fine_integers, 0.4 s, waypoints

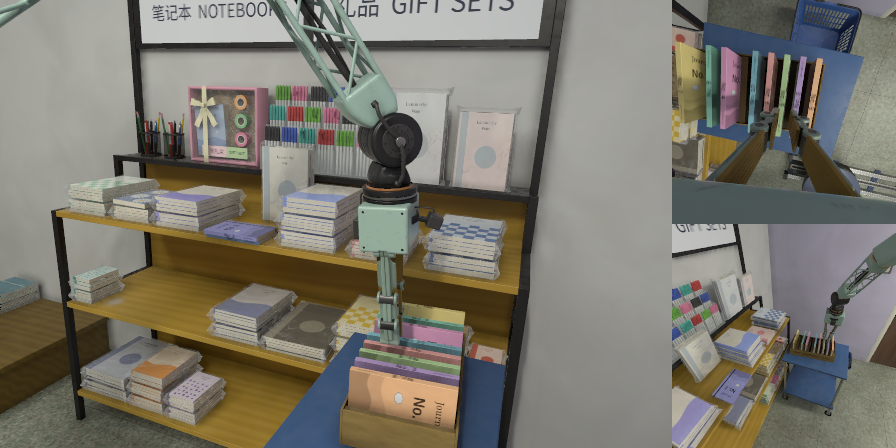R 894 -54 196, 9 1 -100, -59 -81 -6, 21. Base. Camera 542 -752 590, 31 91 -26, 95 -31 4
89365,-5410,19562,-29520,9649,-1260,2070,0,0,0

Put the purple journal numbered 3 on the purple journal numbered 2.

90860,-9281,19200,-29971,9469,-45,2070,4,1,1
